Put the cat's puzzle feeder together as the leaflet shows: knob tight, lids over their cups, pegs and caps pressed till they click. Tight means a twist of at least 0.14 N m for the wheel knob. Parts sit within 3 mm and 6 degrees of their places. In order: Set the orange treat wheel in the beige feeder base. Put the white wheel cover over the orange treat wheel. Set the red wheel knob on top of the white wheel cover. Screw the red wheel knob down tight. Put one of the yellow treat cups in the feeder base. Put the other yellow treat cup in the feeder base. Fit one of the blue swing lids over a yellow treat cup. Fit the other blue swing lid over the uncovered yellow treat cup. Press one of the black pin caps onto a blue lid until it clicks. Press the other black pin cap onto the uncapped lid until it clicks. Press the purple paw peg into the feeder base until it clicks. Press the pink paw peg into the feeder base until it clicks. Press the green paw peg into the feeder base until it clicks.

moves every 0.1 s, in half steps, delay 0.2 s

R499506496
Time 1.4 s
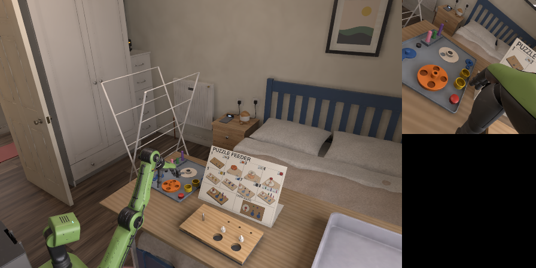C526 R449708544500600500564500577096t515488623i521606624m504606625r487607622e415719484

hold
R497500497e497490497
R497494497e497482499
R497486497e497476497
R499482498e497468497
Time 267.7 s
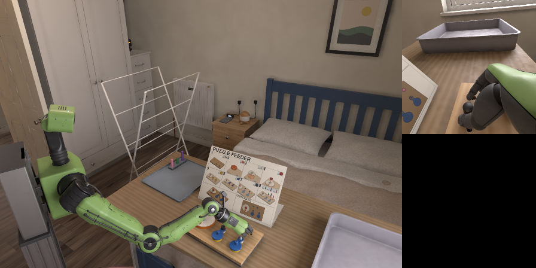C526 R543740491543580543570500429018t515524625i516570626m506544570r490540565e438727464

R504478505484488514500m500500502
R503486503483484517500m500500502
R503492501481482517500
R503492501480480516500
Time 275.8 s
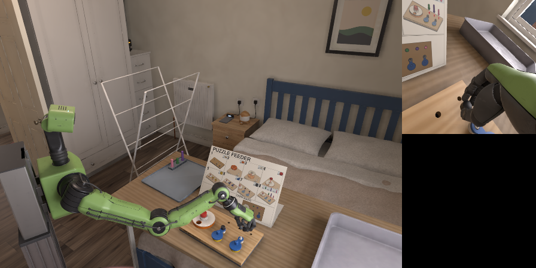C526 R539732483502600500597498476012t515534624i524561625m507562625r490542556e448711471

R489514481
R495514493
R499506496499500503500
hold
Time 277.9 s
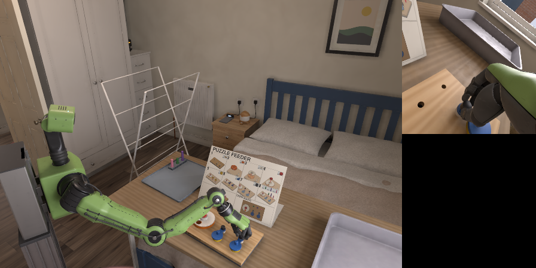C526 R535734476504600502592497461011t515535623i524561625m506561625r490543556e445717463

R499520498i498486495
R500522500t503525490m500488495
R500522500
hold
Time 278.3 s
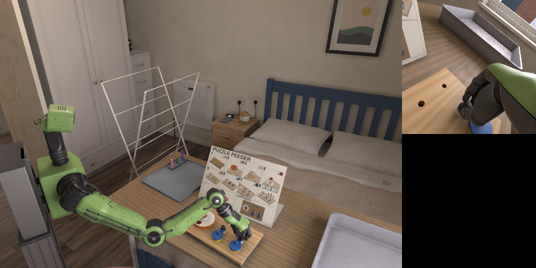C526 R535735476505600502592496461011t516535624i523561625m505560625r490543556e445718463

hold
R500516500
R500510500
R501504502
R501500502t501519493i498489496m500491496
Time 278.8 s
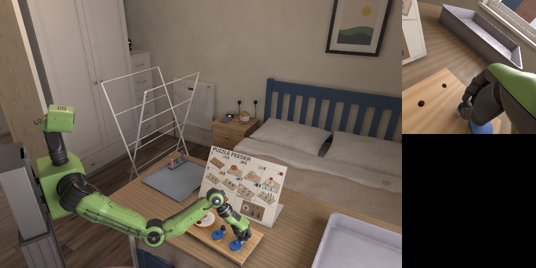C526 R535735476505600502592496461011t516535624i523561625m505560625r490543556e445718463

Rt500507498i499496499m500497499
Rt500499500i500501500m500501500
Rt500498500i500502500m500502500
Rt500497500i500503500m500503500
Rt501496500i500504500m500504500
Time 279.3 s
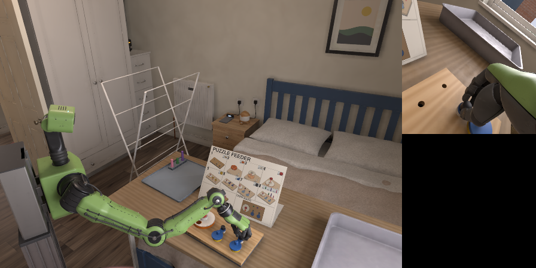C526 R535735476504600502592497461013t516534624i523562625m505561625r490543556e445717463

Rt500493500i500506500m500507500r500498504
Rm501506500r500499505
Rt499496500m501503500r500499505
Rt499498500r500499505
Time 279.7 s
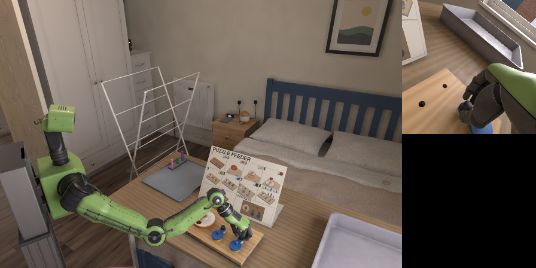C526 R535735476504600502592497462023t516529624i523567625m505566625r490543557e445717463

R499500498r500499504
R499490498r500499504
R497478503500498500500
R488474515498492501500t501507499i500497499m500497499r500499500
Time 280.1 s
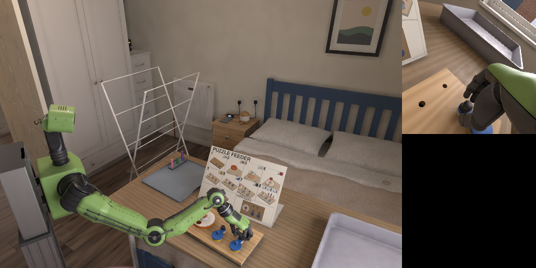C526 R535735476504600502592497462030t515525624i523570625m506570625r490541564e445717463

R475476532496486501500t500502500i500498500m500498500r500500501
R460480555494478502500t501508499i500496499m500496499r500500499
R448484574492470503500t499498501i500500501m500500501r500500501
R440488581493468505500t500506499i500497500m500497499r500500499
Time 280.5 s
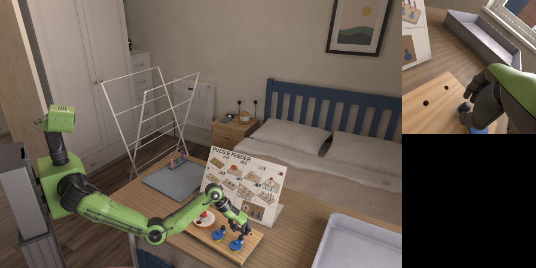C526 R532729479503600500594497467024t516528624i523568625m506568625r490540566e445717465

R438488583495468504500t499496501i500501501m500501501r500500501
R438488583495466504500i500501500
R440488583497466503500
R441486585499468503500t500498500
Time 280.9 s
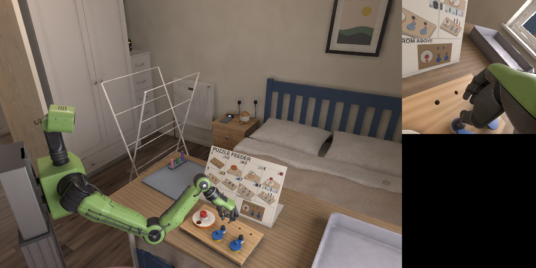C526 R519726496502600496599497489020t515531624i523566625m506566625r490540566e442723472

R439486585501466502500
R438486583501466502500
R440488583501468504500
R445488577501470504500
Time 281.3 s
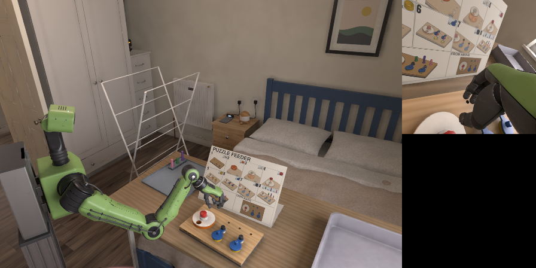C526 R506722513503600494599498515026t515527624i523567625m506567626r490540567e438727482

R451490566503474503500
R464492549503482501500
R479496531501488502500
R490500514
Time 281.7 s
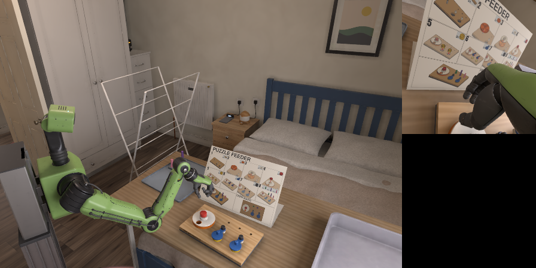C526 R493719529502600496593500537026t515526624i523567625m506567626r490540567e433728494

R498502505
hold
hold
hold
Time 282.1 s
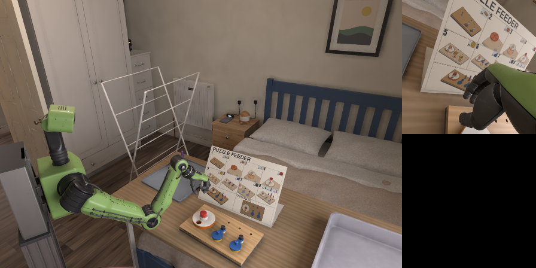C526 R491718533501600496591500542026t515526624i523567625m506567626r490540567e432728497

B500500506
B500500516
B500500528
R499502503500500500500 B500500539
R499502503 B500500549
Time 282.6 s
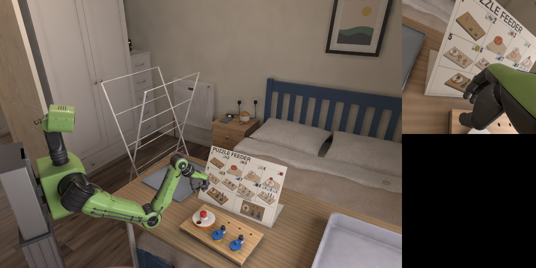C526 R489718538501600497589500545026t515526624i523567625m506567626r490540567e432728500

B500500558
B500500565
R499502503 B500500570
B500500574
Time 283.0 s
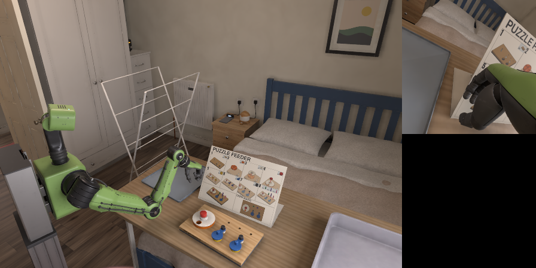C526 R481718563502600497581500559026t515526624i523567625m506567626r490540567e431728514

B500500576
B500500577
B500500576
B500500572
